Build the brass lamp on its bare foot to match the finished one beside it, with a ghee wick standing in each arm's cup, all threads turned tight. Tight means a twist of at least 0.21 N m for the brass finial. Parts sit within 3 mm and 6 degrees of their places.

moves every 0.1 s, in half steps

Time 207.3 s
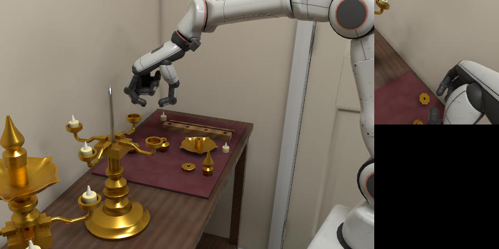C524 R480609525500600499400500504017t524540654i524594657m508561605r486557594l469555584e588529461

R520542596
R518540595501500502500
R515540599
R512540598
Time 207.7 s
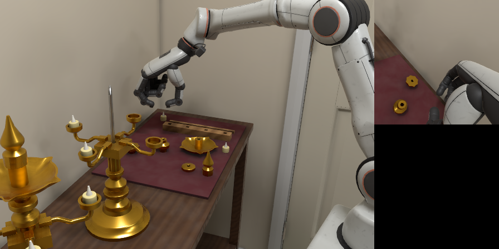C524 R483618547500600499400500504017t524540654i524594657m508561605r486557594l469555584e583536475

R511542599503498501500
R511542599
R510540595
R511542596
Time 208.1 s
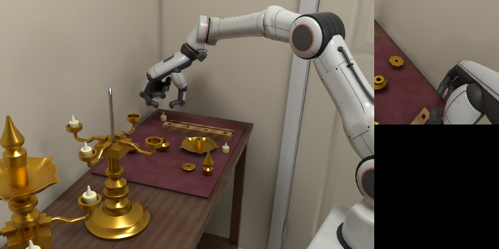C524 R485627569500600499400500502017t524540654i524594657m508561605r486557594l469555584e577549490

R510540595
R509534584503500501500
R508526561
R504514537
